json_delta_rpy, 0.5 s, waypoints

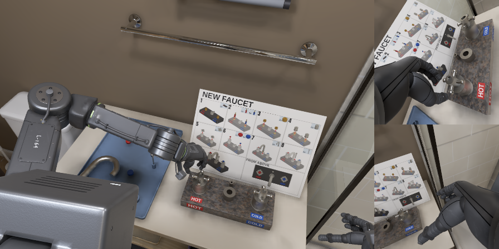R 488 -277 260, 16 74 -65, 92 -35 -18, 81, tips 13 -10 103, 18 89 104, 3 90 105, -11 90 102, -24 88 86. L 509 116 152, 4 7 -100, -90 43 0, 28, tips 13 -18 105, 20 -59 105, 5 -59 106, -9 -34 56, -18 -33 50. Base. Camera 69 -142 885, 58 38 -72, 56 -83 1

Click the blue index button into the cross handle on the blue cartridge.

{"right": {"position": {"x": -1.3, "y": 1.1, "z": 0.5}, "rotation": {"roll": -0.1, "pitch": 0.0, "yaw": 0.0}}, "left": {"position": {"x": -47.5, "y": 156.6, "z": -3.6}, "rotation": {"roll": 2.0, "pitch": -1.1, "yaw": -13.5}, "grip": 0.65, "thumb": {"thumb_x": -0.5, "thumb_y": 10.6, "thumb_z": 0.0}, "index": {"index_x": 0.0, "index_y": -12.5, "index_z": -0.1}, "middle": {"middle_x": 0.0, "middle_y": -12.9, "middle_z": -0.1}, "ring": {"ring_x": -0.1, "ring_y": 0.0, "ring_z": 0.1}, "little": {"little_x": 0.2, "little_y": 0.0, "little_z": 0.1}}, "base": {"forward": -0.3, "left": 0.2, "turn_left": 0.0}}
